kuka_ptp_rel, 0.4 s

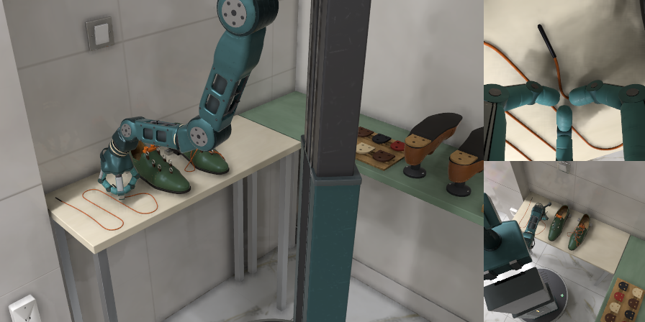R joints 35 14 70 15 -46 157, 451 -239 7, 0 0 -100, -95 32 0, 13, tips 0 -15 136, 13 8 137, -13 7 137. Torso joints 789. Base. Camera 148 1215 934, -4 -87 -49, -100 5 -1

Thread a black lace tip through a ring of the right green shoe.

PTP_REL {A1 0.90, A2 0.38, A3 2.27, A4 2.23, A5 -3.71, A6 -3.37}
GRIP(13.4)
